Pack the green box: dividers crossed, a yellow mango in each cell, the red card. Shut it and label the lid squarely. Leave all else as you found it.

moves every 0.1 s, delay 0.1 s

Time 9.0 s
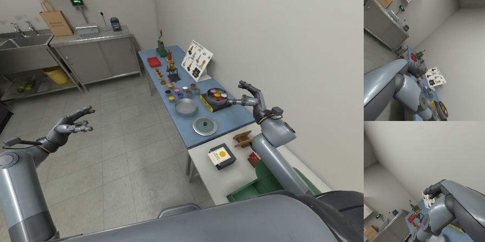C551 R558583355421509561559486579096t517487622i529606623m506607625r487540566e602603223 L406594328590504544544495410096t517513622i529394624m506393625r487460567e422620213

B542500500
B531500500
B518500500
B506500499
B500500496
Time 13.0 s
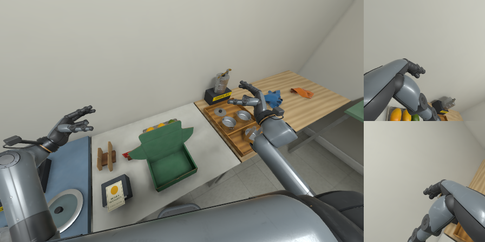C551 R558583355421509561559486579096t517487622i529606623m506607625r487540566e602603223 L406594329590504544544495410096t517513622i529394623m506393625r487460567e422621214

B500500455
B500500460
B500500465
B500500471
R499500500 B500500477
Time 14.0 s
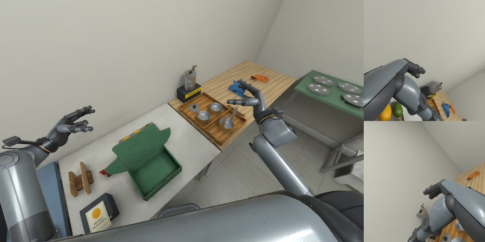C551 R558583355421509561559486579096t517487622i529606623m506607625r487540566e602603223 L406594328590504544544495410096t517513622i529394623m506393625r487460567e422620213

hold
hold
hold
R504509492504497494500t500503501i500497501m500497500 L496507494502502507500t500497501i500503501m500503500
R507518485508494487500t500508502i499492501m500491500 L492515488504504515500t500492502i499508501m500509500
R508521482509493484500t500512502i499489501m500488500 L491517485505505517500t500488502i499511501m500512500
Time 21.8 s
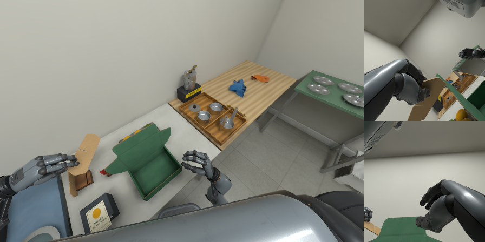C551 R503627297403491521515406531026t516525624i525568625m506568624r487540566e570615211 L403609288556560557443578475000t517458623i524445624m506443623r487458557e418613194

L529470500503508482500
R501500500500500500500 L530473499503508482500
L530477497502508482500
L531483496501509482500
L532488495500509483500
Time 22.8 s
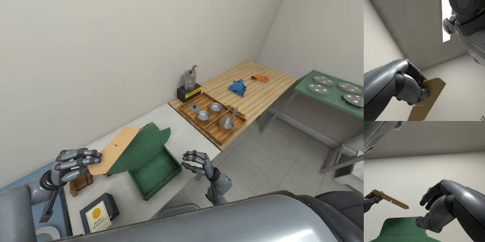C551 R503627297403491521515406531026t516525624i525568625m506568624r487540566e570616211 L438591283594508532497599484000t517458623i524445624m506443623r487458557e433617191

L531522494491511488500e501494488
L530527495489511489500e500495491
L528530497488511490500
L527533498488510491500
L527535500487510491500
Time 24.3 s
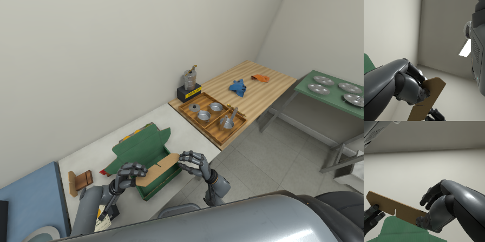C551 R498626296403495525514408536026t516525624i525568625m506568624r487540566e571614208 L465617280598480502518583447000t517458623i524445624m506444623r486457556e439616190

R484499503e498503504
R486500505e503504508
R492500503e503503507
hold
R500500499
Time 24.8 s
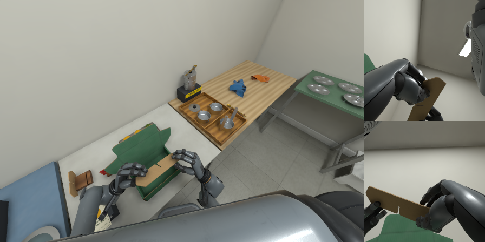C551 R492625297403495526514408537026t516525624i525568625m506568624r487540566e571615209 L465617280598481502518583447000t517458623i524445624m506444623r486457556e439616189

hold
Rt500505500i500497500m500498500
Rt500507500i500495500m500495500
hold
Rt500506500i500495500m500495500
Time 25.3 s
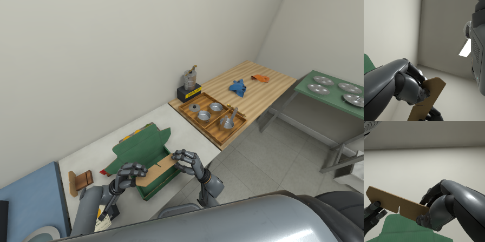C551 R492625297403496526514408537019t516530624i525565625m506565624r487540566e571615209 L465617280598480502518583447000t517458623i524445624m506444623r486457556e439616190

Rt500505500i500495500m500495500
Rt500505500i500495500m500495500
Rt500506500i500495500m500495500
Rt500506500i500495500m500495500
Rt500506500i500495500m500495500
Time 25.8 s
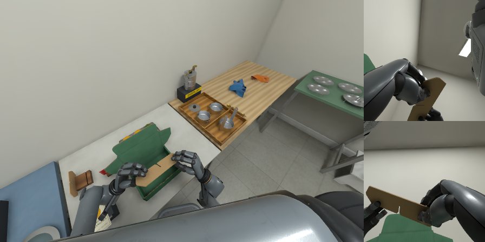C551 R492625297403496526514408537004t516537624i524558625m506558625r487540566e571615209 L465617280598480502518583447000t517458623i524445624m506444623r486457556e439616190

Rt500503500i499494500m500495500
Rt501505498i500497499m500499499
Rt502514495i500494497m500496497r500500498
Rt503522491i499491496m500493496r500500497
Rt503523490i499489495m500491495
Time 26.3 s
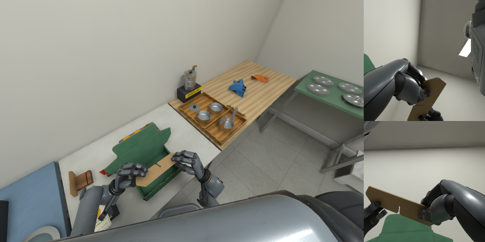C551 R492625297403496526514408537000t516540624i524556625m506555624r487540566e571615210 L465617280598481502518583447000t517458623i524445624m506444623r486457556e439616190

Rt503521491r500500497
Ri499488495r500500497
hold
Rr500500497
hold
Lt502487496i499509497m500505498
Rr500501498 Lt501496499i500503499m500502499
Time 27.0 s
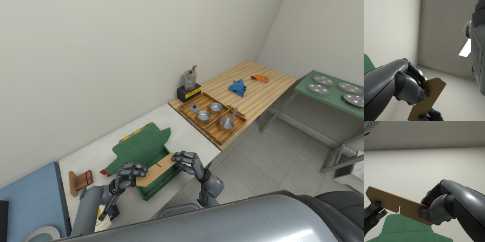C551 R492625297403496526514408537000t516541623i524556625m506555624r487540560e571615209 L465617280598480502518583448000t517458623i524445624m506444623r486457556e439616190

Lt500501500i500499500m500499500
Li500498500m500499500
Rr500501498 Lt500501500i500498500m500498500
Lt500502500i500498500m500498500
Lt500507500i501495500m500494500r500501502
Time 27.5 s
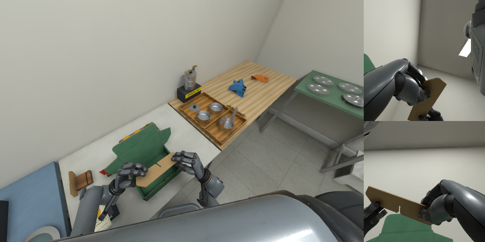C551 R492625297403496526514408537000t516541623i524556625m506555624r487542557e571615210 L465617280598480502518583447002t517461623i524442625m506441624r486457556e439616190

Lt500513500i501490500m500489500r500501505
Lm500492500r500501505
Lr500501505
Lm500500501r500501505
Lr500501505
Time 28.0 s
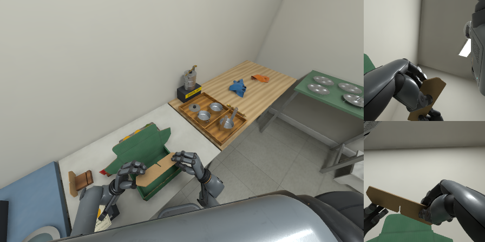C551 R492625297403496526514408537000t516541623i524556625m506555624r487542556e571615210 L465617280598480502518583447024t517473623i525433625m506432624r487459562e439616190

L498500500r500501504
L488502500
L477505500
L471506499t500501500
L469506499500499501500
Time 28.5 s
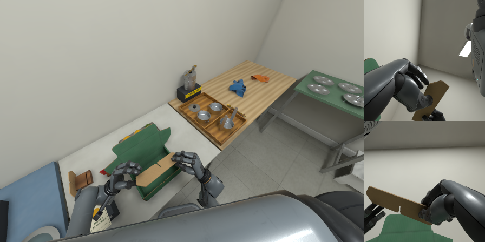C551 R492625297403496526514408537000t516541623i524556625m506555624r487542556e571615210 L459619280598481502518583447025t517474623i525432625m506432625r487460567e437617191

L468506499500498507500e480497503
L467507499501497514500e475495500
L466509499502497518500e476494500
L466510498502496518500e478493501
L467510498502496517500
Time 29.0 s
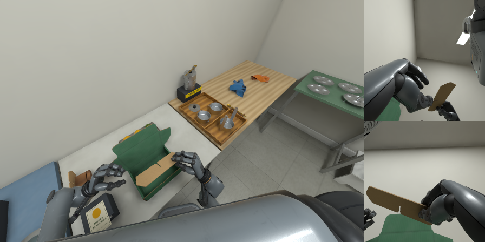C551 R492625297403496526514408537000t516541623i524556625m506555624r487542556e571615210 L441624280600502507502586449026t517475623i525432625m506432625r487460567e426615192

L468511498502497518500
L468512498501497518500
L468512498501496517500
L468513498502496517500
L468513498502496518500
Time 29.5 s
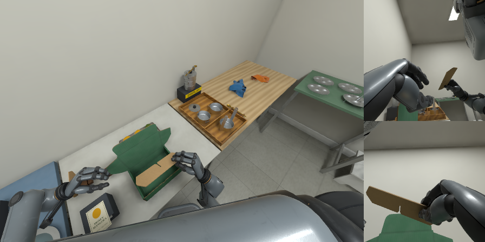C551 R492625297403496526514408537000t516541623i524556625m506555624r487542556e571615210 L422632279593534514477584451026t517475623i525432625m506432625r487460567e416611192

L468512498502496518500
L468512498502497518500
L468513499501497518500e485491500
L468513499501496518500e486491498
L468513498502496518500e489492498
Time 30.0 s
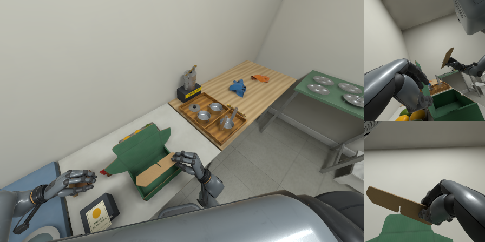C551 R492625297403496526514408537000t516541623i524556625m506555624r487542556e571615210 L404640278575562522453574451026t517475623i525432625m506432625r487460567e408607193

L468513497502496518500
L468513497502496518500
L468513498501497518500
L468512499501497518500
L468513498502496518500
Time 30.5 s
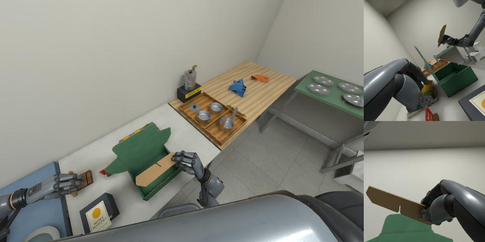C551 R492625297403496526514408537000t516541623i524556625m506555624r487542556e571615210 L385648277549583528435556449026t517475623i525432625m506432625r487460567e403603193

L468514498502496518500
L469515498501497518500
L470517498502497518500
L471520498502496518500
L473521499501496517500
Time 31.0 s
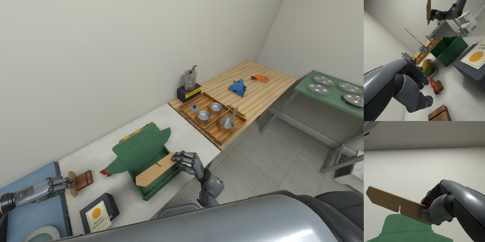C551 R492625297403496526514408537000t516541623i524556625m506555624r487542556e571615209 L367657276517593534423534446026t517475623i525432625m506432625r487460567e401602193

L478520499501497515500
L487512499501498510500
R500500501499500499500
R499500504495501494500 L500500500
R498500506491501489500
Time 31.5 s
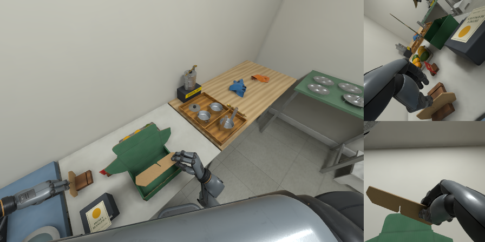C551 R492625298403498526512409538000t516541623i524556625m506555624r487542556e571615209 L358664276499594535420520443026t517475623i525432625m506432625r487460567e402602193

R498499507489501487500
R498499508488501486500
R498500508488502486500
R498500508489502486500
R498500507489502486500
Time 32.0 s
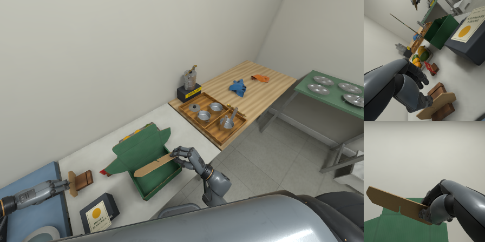C551 R490626302407528525491418557000t516541623i524556625m506555624r487542556e578610206 L358664276499594535420520443026t517475623i525432625m506432625r487460567e402602193

R498500507489502486500
R498500507489502486500
R499500507489502486500
R499501506489502486500
R499501506489502486500
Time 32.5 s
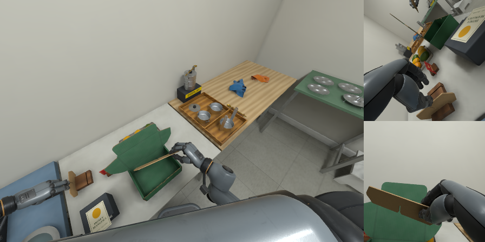C551 R490627306419556519473437573000t516541623i524556625m506555624r487542556e591607213 L358664276499594535420520443026t517475623i525432625m506432625r487460567e402602193

R500501506489502486500
R501501506489502486500
R502502506489502486500
R502503505489502485500e518478562
R501503504489501485500
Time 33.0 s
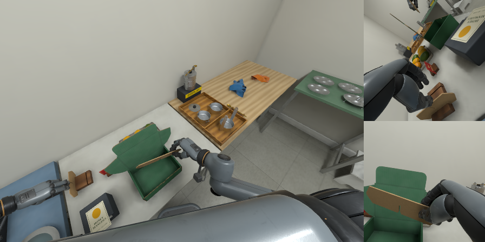C551 R490629307438578507463463585000t516541623i524556625m506555624r487542556e610599243 L358664276499594535420520443026t517475623i525432625m506432625r487460567e402602193

R500503503490501486500
R500502501494501491500
hold
hold
hold
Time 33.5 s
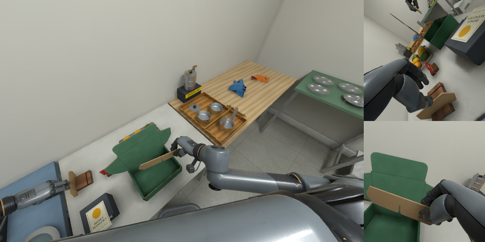C551 R491631308452587498459479589000t516541623i524556625m506555624r487542556e612594262 L358664276499594535420520443026t517475623i525432625m506432625r487460567e402602193

hold
L498513501500502500500
Rt503519492i499487495r500501500 L497526502500503500500
L497528502
L498524501500501500500
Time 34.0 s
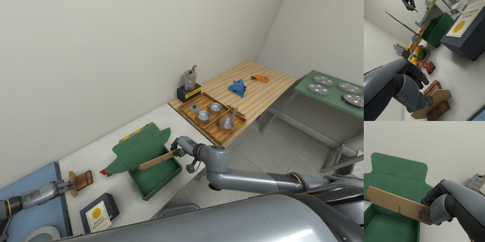C551 R491631308451587498459479589000t516541623i524555625m506555624r486542556e611594262 L357671276500594535419521445026t517475623i525432625m506432625r487460567e401604196

L500522501500501500500
L500519501
L500512501
hold
hold
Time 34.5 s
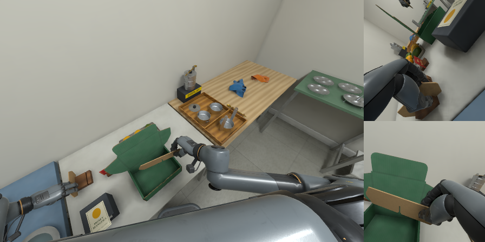C551 R491631308451587498459479589000t516541623i524555625m506554624r486543556e611594262 L357680277500594535418521446026t517475623i525432625m506432625r487460567e401606203

hold
Lt500498500i500503500m500503500
Lt500496500i500505500m500506500
hold
Lt500496501i500505500m500506500
Lt500497501i500505500m500506500
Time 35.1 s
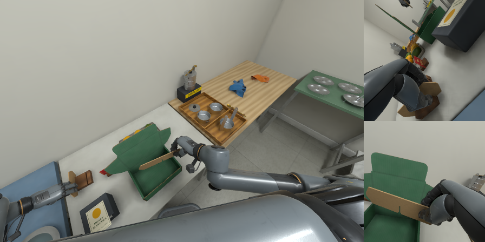C551 R491631308451587498459479589000t516541623i524555625m506554624r486543556e611594262 L357680277500594535418521446019t517472623i525436625m506437625r487460567e401606203

Lt500496500i500505500m500506500
Lt500494500i499505500m500506500
Lt500494500i499505500m500506500
Lt500495500i499506500m500501500
L500500500t500494500i499506500m500500499
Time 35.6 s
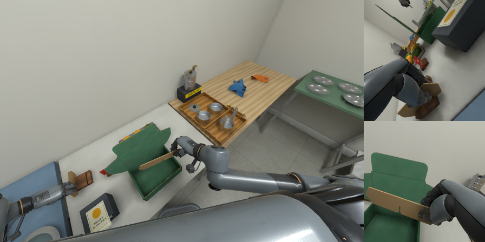C551 R491631308451587498459479589000t516541623i524555625m506554624r486543556e611594262 L357680277500594535418521446005t517466624i524443625m506445625r487460567e401606203

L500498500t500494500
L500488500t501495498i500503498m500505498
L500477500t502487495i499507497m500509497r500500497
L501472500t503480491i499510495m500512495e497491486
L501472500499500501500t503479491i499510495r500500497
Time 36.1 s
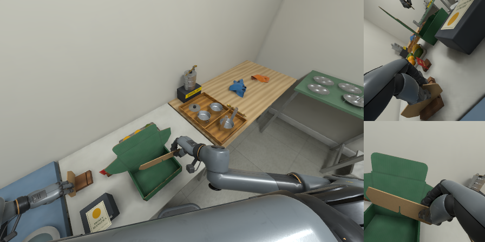C551 R491631308451587498459479589000t516541623i524555625m506554624r486543556e612594262 L357675277500594535419520446000t517462624i524447625m506446625r487460566e401605200

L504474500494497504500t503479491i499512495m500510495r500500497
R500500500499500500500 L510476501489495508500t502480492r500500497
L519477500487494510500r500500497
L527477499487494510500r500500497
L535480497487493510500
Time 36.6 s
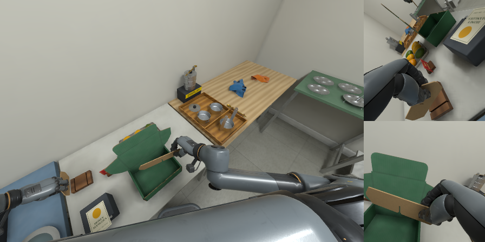C551 R491631308451587497459480589000t516541623i524555625m506554624r486543556e612594262 L361661276488597521421504439000t517461623i524447625m506447625r487460561e402599189

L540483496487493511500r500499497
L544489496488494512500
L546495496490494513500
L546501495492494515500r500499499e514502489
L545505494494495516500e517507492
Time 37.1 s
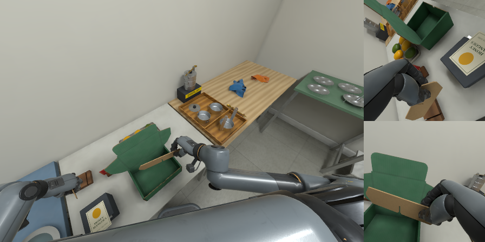C551 R491631308451587497459480589000t516541623i524555625m506554624r486543556e611594262 L382654274466594496432472432000t517461623i524447625m506447625r487459558e406593178

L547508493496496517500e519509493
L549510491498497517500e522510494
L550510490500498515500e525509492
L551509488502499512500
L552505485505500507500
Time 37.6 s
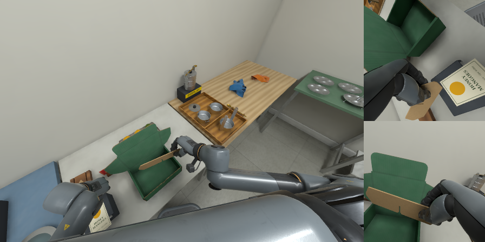C551 R491631308451587497459480589000t516541623i524555625m506554624r486543556e611594262 L408657269440579487449450430000t517461623i524447625m506447625r487458557e417598173

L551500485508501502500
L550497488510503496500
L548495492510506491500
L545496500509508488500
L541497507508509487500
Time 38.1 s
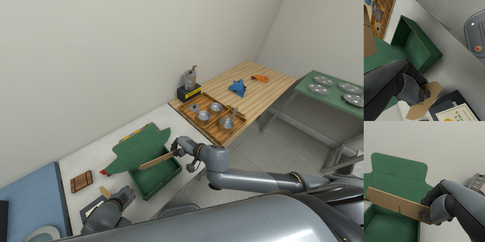C551 R491631308451587497459480589000t516541623i524555625m506554624r486543556e611594262 L436657263440580500446460425000t517461623i524447625m506447625r487458557e429591163

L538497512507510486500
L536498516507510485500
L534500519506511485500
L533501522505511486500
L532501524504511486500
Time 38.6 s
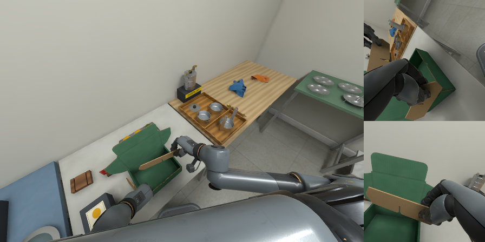C551 R491631308451587497459480589000t516541623i524555625m506554624r486543556e611594262 L458656271465591521427487433000t517461623i524447625m506447625r487458557e425593165

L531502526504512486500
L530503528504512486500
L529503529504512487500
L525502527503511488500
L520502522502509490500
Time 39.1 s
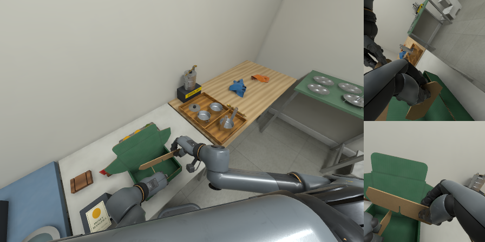C551 R491631308451587497459480589000t516541623i524555625m506554624r486543556e612594262 L477657285494594533414512451000t517461623i524447625m506447625r487458557e415605183

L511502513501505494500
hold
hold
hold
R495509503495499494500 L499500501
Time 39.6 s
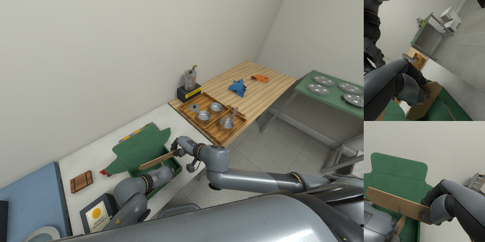C551 R491631308451587497459480589000t516541623i524555625m506554624r486543556e611594262 L483657291506594534412521458000t517461623i524447625m506447625r487458557e410608192

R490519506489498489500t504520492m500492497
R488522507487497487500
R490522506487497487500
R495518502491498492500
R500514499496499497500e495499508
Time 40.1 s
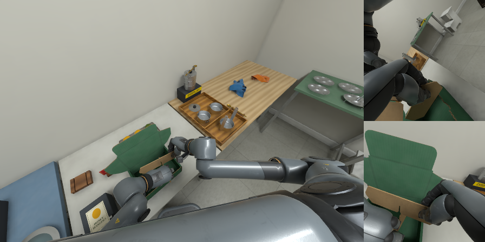C551 R487640309468593480454503588000t516541624i524555625m506554624r486543556e603595277 L483657291506594534412521458000t517461623i524447625m506447625r487458557e410608192

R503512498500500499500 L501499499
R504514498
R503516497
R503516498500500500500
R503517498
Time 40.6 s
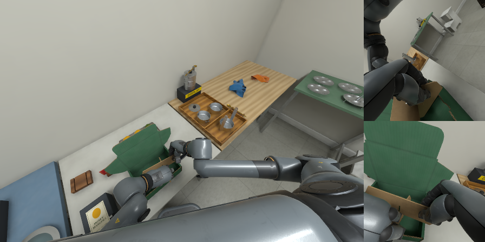C551 R488648309471593477453507588000t516541624i524555625m506554624r486543556e602597277 L483657291506594534412521458000t517461623i524447625m506447625r487458557e410608192

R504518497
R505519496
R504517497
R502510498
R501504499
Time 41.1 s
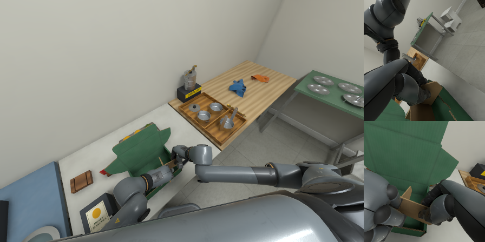C551 R490658307471593477453508588000t516541624i524555625m506554624r486543556e602599273 L483657291506594534412521458000t517461623i524447625m506447625r487458557e410608192

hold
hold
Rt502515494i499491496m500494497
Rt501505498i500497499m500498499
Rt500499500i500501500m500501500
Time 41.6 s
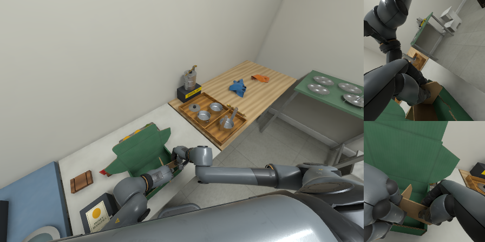C551 R490659307471593477453508588000t516540624i524555625m506554624r486543556e603599272 L483657291506594534412521458000t517461623i524447625m506447625r487458557e410608192

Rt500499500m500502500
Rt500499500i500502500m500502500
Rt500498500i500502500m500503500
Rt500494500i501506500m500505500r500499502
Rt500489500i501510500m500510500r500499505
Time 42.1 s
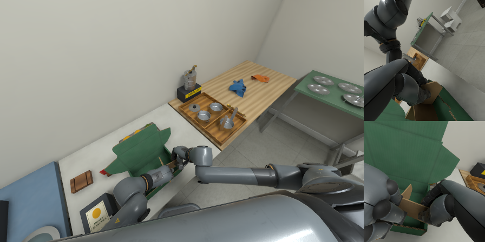C551 R490659307471593477453508588004t516537624i524558625m506557624r486543556e603599272 L483657291506594534412521458000t517461623i524447625m506447625r487458557e410608192

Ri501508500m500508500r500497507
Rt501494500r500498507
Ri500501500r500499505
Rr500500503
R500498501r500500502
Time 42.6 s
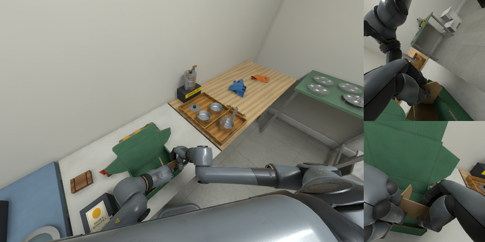C551 R490659307471593477453508588022t517527624i525566625m506566624r487540565e603599272 L483657291506594534412521458000t517461623i524447625m506447625r487458557e410608192

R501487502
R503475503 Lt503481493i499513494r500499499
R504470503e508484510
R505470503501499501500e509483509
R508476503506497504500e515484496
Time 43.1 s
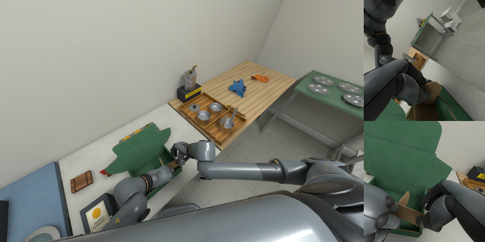C551 R491649308471593477453507588022t517527624i525566625m506566624r487540567e605595275 L483657291506594534412521458000t517461623i524447624m506448625r486457556e410608192

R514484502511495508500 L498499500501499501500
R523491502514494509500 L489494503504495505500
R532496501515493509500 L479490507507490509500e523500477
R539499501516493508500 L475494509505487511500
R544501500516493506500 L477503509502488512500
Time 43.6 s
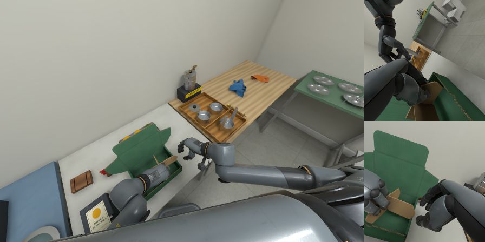C551 R503641311459591495446480582022t517527624i525566625m506566624r487540567e617584264 L476655294494591540415516451000t517461623i524447624m506448625r486457556e415608187

R545502499517494505500 L486514506501493508500
R545501498517495505500 L494523502
R547500495517496504500 L498526500500499501500
R548498493518496504500 L499525499
R550498492518497504500 L500524499
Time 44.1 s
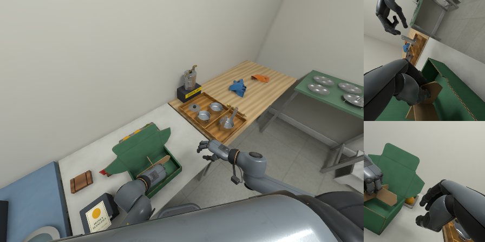C551 R527640311450585519442451565022t517527624i525566625m506566624r487540567e620580229 L471664296481590540418509443000t517461623i524447624m506448625r486457556e423610184

R551497492518498504500 L500523500
R550497491518498504500 L500520501
R549497491517498504500 L500517501
R544496491516499504500 L500515500
R536497492513499503500 L500513500
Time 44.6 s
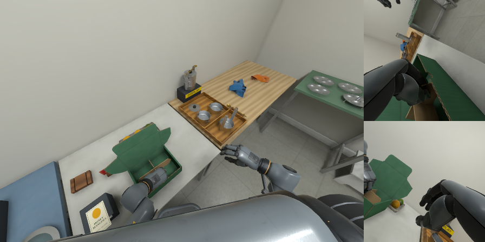C551 R553637308443570543444429542022t517527624i525566625m506566624r487540567e609582205 L471676296481590540418509443000t517461623i524447624m506448625r486457556e426611185

R522499495508500502500 L500508500
hold
hold
hold
R500500500 Lt502485494i499509496m500507496
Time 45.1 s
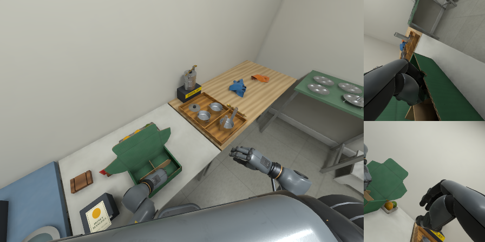C551 R561637306441564549446423534022t517527624i525566625m506566624r487540567e606583201 L471678296481590540418509443000t517461623i524447624m506448625r486457556e426612186

L500500499t501495499i500503499m500502499
Lt500501500i500499500m500499500
Lt500501500i500499500m500499500
Lt500502500i500498500m500498500
Lt500502500i500498500m500498500
